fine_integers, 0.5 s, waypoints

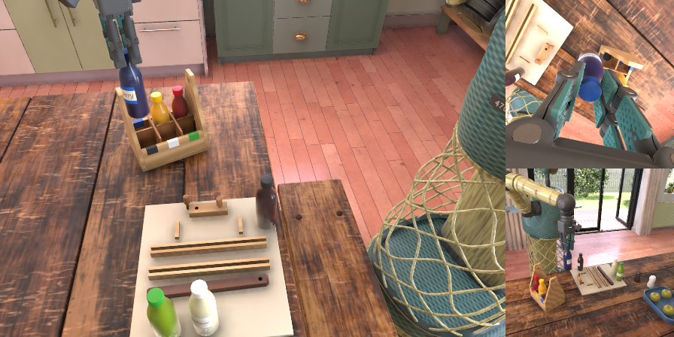R 903 -317 361, 1 0 -100, 8 -100 0, 24. Camera 941 412 741, -27 -65 -71, -92 39 0
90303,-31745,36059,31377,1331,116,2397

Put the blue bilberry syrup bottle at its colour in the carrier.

89417,-43017,35534,31345,1317,230,2014
